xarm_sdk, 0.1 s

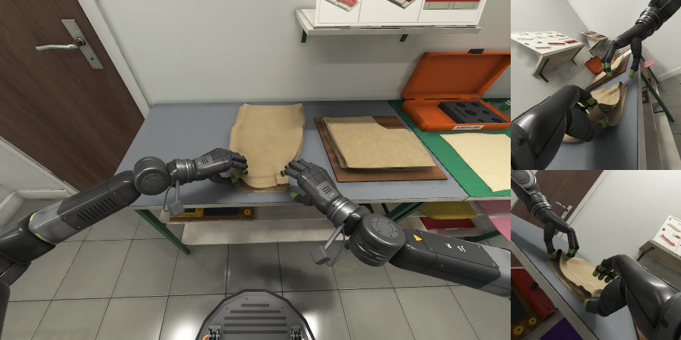R 441 -95 50, 57 35 -74, 64 38 67, 50, tips 15 15 125, 21 80 126, 4 80 125, -13 80 121, -27 82 110. L 483 49 31, 24 -51 -83, -36 74 -56, 20, tips 16 -32 123, 21 -66 124, 4 -67 124, -12 -65 122, -28 -67 109. Base. Head 0 41. Camera 166 0 464, 62 0 -79, 0 -100 0
right.set_servo_cartesian([441.5, -94.8, 50.3, 138.1, -0.1, 121.3])
right.set_gripper_position(444)
right.move_thumb(14.9, 14.6, 124.6)
right.move_index(20.9, 79.8, 125.6)
right.move_middle(4.1, 79.7, 125.3)
right.move_ring(-12.8, 80.5, 121.2)
right.move_little(-27.3, 82.0, 109.5)
left.set_servo_cartesian([482.8, 48.7, 30.8, -145.9, -0.2, -154.1])
left.set_gripper_position(178)
left.move_thumb(15.7, -31.6, 123.1)
left.move_index(20.8, -66.1, 124.5)
left.move_middle(4.3, -67.3, 124.5)
left.move_ring(-12.5, -65.0, 121.7)
left.move_little(-27.7, -66.9, 109.1)
base.move(0.0, 0.0, 0.0)
head.move(-0.1, 41.3)

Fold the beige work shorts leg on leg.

right.set_servo_cartesian([441.3, -95.0, 50.4, 138.0, -0.1, 121.3])
right.set_gripper_position(448)
right.move_thumb(15.0, 14.6, 124.6)
right.move_index(20.9, 80.0, 125.6)
right.move_middle(4.1, 79.4, 124.6)
right.move_ring(-12.9, 80.3, 121.2)
left.set_servo_cartesian([482.8, 49.1, 30.2, -145.8, -0.2, -154.1])
left.set_gripper_position(41)
left.move_thumb(16.6, -43.1, 119.6)
left.move_index(20.7, -59.6, 123.0)
left.move_middle(4.3, -63.4, 124.0)
left.move_ring(-12.5, -63.3, 121.7)
left.move_little(-27.7, -65.0, 109.1)
base.move(-0.1, 0.0, 0.0)
head.move(0.0, 41.3)
